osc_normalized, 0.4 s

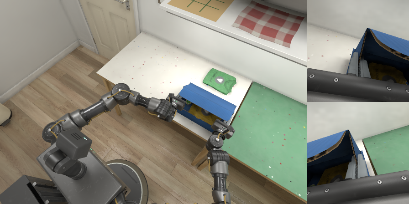R 776 -343 153, 98 8 -17, 7 -100 -5, 2. L 740 -37 153, 98 15 -16, 16 -99 5, 2. Base. Camera 172 -312 1060, 37 35 -86, 67 -75 -1

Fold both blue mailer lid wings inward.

[-0.026, -0.005, -0.061, 0.016, -0.102, -0.001, 1.00, -0.024, -0.005, -0.060, 0.006, -0.088, -0.001, 0.99, 0.000, 0.000, 0.000]
